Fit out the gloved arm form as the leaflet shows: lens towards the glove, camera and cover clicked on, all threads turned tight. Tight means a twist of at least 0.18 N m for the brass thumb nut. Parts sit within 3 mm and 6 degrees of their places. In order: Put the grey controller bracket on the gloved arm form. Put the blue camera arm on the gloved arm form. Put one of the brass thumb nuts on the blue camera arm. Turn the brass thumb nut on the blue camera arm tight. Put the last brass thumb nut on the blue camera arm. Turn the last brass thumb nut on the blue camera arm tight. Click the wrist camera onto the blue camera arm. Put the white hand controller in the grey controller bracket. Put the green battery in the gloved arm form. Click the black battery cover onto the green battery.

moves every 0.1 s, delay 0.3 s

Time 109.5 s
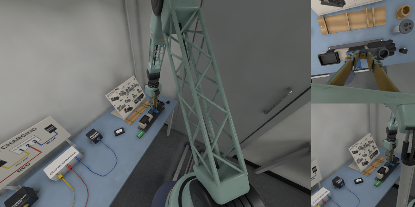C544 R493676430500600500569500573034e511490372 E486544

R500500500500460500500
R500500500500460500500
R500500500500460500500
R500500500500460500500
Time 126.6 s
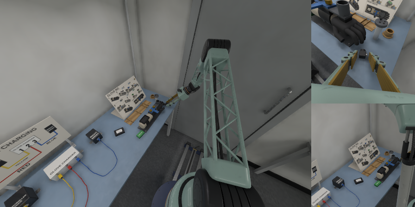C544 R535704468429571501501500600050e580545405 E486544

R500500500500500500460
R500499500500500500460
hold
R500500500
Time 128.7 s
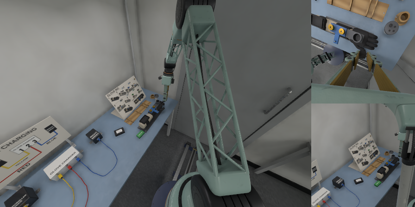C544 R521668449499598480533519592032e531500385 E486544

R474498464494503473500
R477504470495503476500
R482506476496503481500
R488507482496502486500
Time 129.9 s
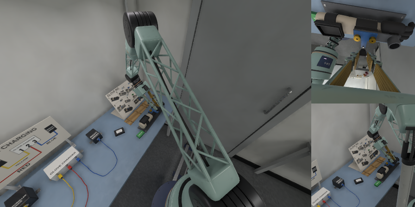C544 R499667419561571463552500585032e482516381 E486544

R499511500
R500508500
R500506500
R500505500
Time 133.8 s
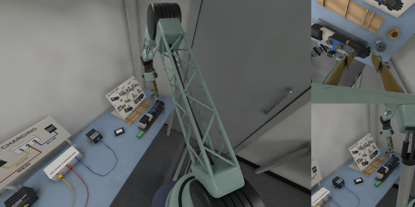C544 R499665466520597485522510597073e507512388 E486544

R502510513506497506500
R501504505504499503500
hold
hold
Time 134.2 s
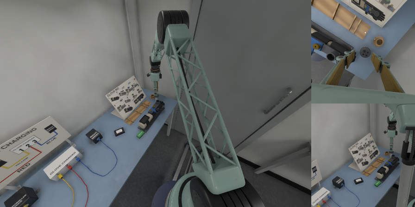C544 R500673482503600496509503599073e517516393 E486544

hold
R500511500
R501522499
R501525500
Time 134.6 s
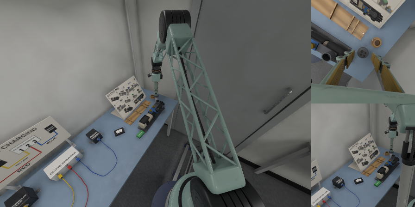C544 R500674483500600499508500600073e518516393 E486544

R500519499
R500514500
R500512500
R500506500
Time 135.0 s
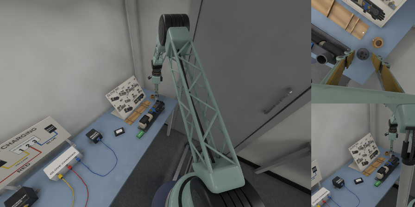C544 R501681483500600499509501600073e518520395 E486544

hold
hold
hold
R500500500501500500460
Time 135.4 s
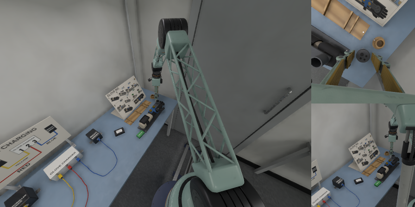C544 R500686483500600500509500600073e517523397 E486544

R500500500500500500460
R500500500500500500460
hold
hold
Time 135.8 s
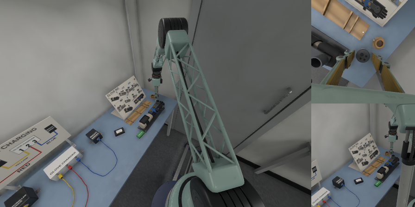C544 R500686483500600500509500600073e517522397 E486544

R500500500500500500460
R500500500500500500460
R500500500500500500490
R500499499500500500490
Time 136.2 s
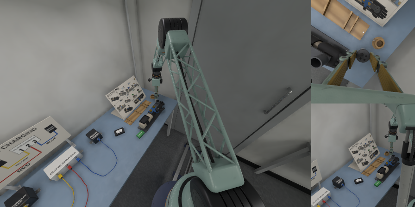C544 R500686483500600500509500600055e517522397 E486544

R500490499500501500490
R500478498500503500500
R501468492500509500500
R502464485499516500500
R502459477499522501500
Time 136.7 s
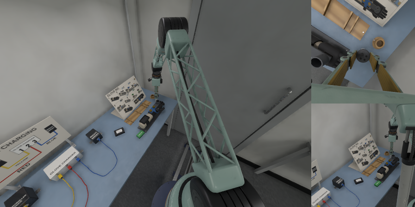C544 R500685483500600501509499600054e517521396 E486544

R502454472498526500500
R503453467498528500500
R503455465497528500500
R504459464497526500500
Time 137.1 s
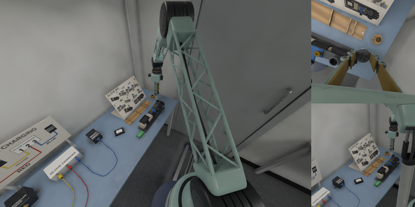C544 R501669477500600502532498595054e519507388 E486544

R503465465497525500500
R502480469497522500500
R502493474497517500500
R502503480497512500500
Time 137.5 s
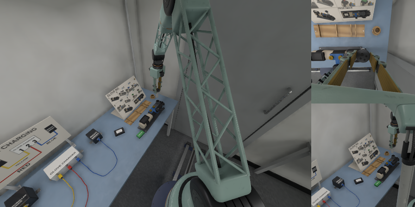C544 R502650462499600502568499574054e521488372 E486544

R501506485498509500500
R500505490499506500500
R500503494
R500501497499501500500
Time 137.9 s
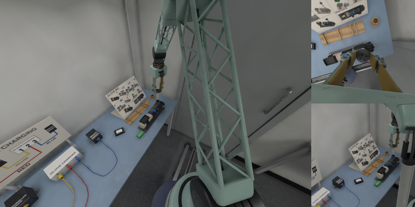C544 R503645450499600501585500553054e522480365 E486544

hold
hold
hold
R501505500501500499500
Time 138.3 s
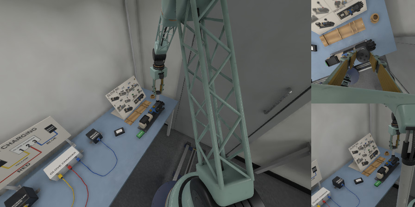C544 R504646447499600500588501548054e522479364 E486544

R501510500
R500510500
R499508499
R500510499
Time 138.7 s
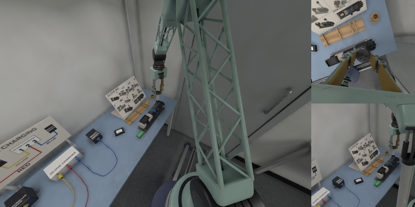C544 R504647447500600500588500547054e522480365 E486544

R500513500
R500513500
R500511500
R500509500
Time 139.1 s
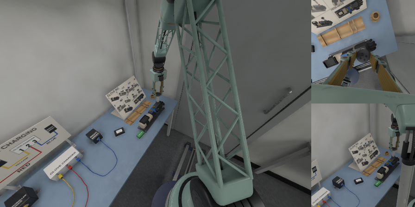C544 R504652447500600500588500547054e521482367 E486544

R500507501
R500504500
hold
R500501500
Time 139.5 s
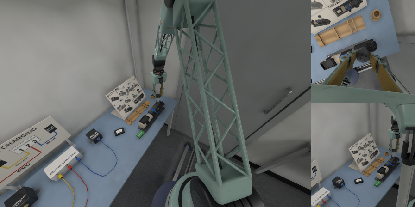C544 R504657447500600500588500547054e520485370 E486544

hold
R500501500500500500512
hold
hold
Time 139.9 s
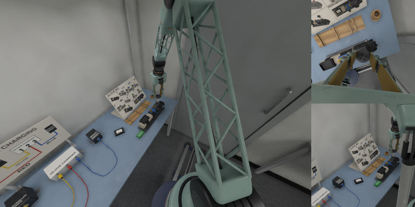C544 R504658447500600501588500547054e520485370 E486544

hold
hold
hold
R500498500
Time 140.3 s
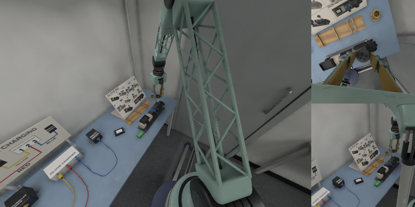C544 R504658447500600501588500547065e520485370 E486544

R500488500
R499477497
R492474485500498500500
R484479471500495500500
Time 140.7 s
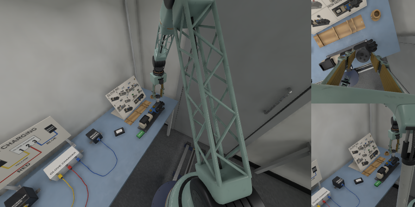C544 R504658447500600501588500547066e520485370 E486544

R477487457499489499500
R473494449499482499500
R473505449499472500500
R476513453498463500500
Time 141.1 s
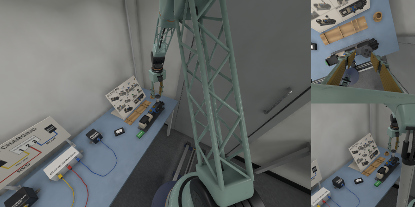C544 R500649440500600501586499551066e519477361 E486544

R478518457498459500500
R477518457498459500500
R478517456498460500500
R478517457498460500500
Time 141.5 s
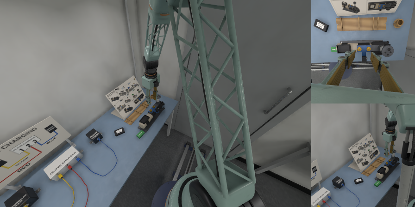C544 R489650419501600502559498581066e511470351 E486544

R478517458498460500500
R477517458498460500500
R477518457498460501500
R478521458498461501500
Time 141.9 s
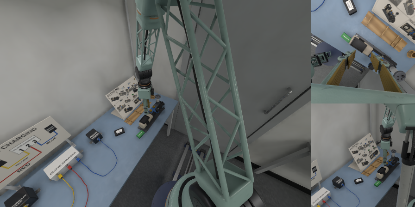C544 R479657400501600502500498600066e503470346 E486544

R481533463498466501500
R484546470498472500500
R491551482498482500500
R496547491499492501500
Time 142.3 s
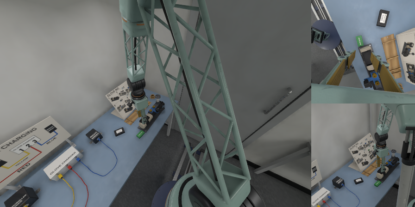C544 R469666381501600502442499582066e491471342 E486544

R500536498
R500524500
R500510499
R500503500
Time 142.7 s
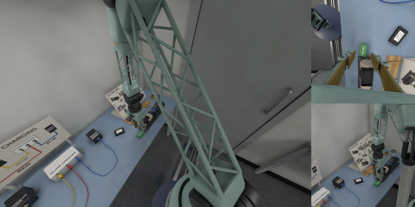C544 R464686372501600501421500561066e477486352 E486544

R500500500
hold
R500502500500500500490
R500509499
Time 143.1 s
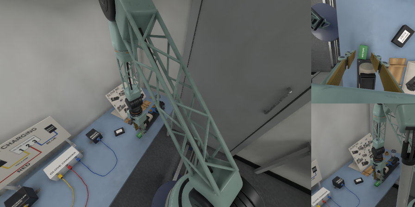C544 R464692372500600501421500561066e475491356 E486544

R500517499499500500500
R499519500
R500515500
R500510500
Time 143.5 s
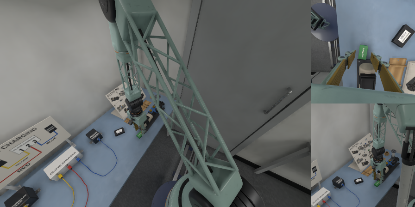C544 R464694372500600501421500561065e474493357 E486544

R500508500
R500505500
hold
hold
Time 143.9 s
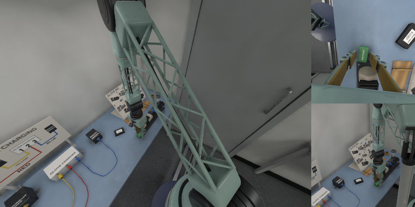C544 R464701372500600500421500561056e471499361 E486544

hold
R500500500500500500460
R500500500500500500460
R500500500500500500460
R500500500500500500460
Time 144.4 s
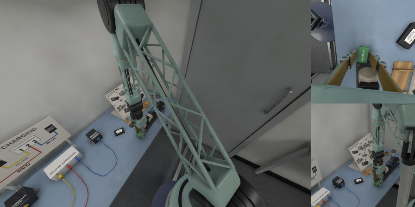C544 R464702372500600500421500561056e471500362 E486544

R500500500500500500490
R500500500500500500490
R500493500500500500490
R500482500
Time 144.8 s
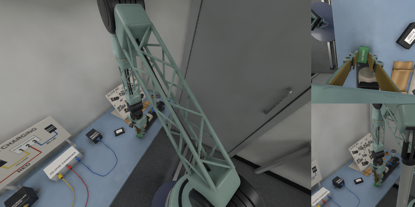C544 R464702372500600500421500561040e471500362 E486544

R500469500
R500458500
R500448500500498500500
R501442500499496500500
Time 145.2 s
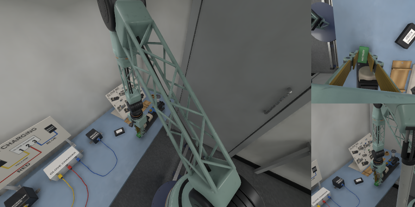C544 R464697372500600500421500561039e474493358 E486544

R501447502499488499500
R502459506499475499500
R502475508499466499500
R503490508499462499500
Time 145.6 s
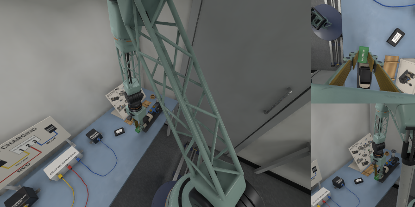C544 R464677372499600501419499559039e482478346 E486544

R502499508500461500500
R503501508500461500500
R503500508501462500500
R503500508501462500500
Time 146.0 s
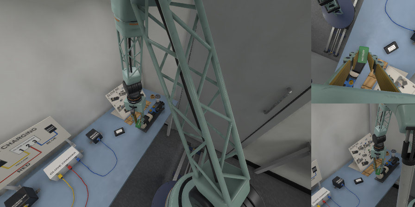C544 R465664375500600500401500515040e489470339 E486544

R503499508501462500500
R503499508501462500500
R503500508500462499500
R503500508500462499500
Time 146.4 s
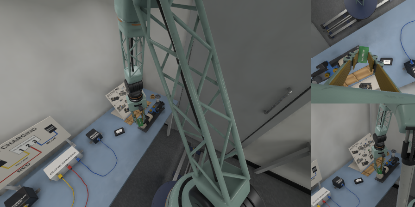C544 R466665378500600500410500457040e491471341 E486544

R503500508500462500500
R503499507501461500500
R503500508501461500500
R503500508501462500500
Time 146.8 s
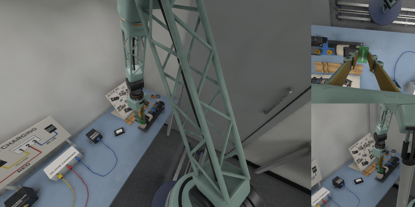C544 R468664382500600500449500414040e492471342 E486544

R503500508500462500500
R503499507500462500500
R503500507501461499500
R503500508501461499500
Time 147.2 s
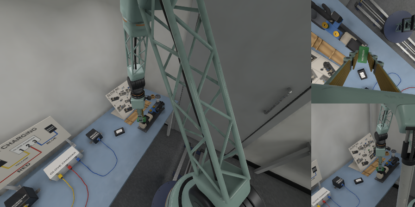C544 R469664386500600500514500401040e494472344 E486544

R503500508500465500500
R503502509500470500500
R504506511500478500500
R505510513501488500500
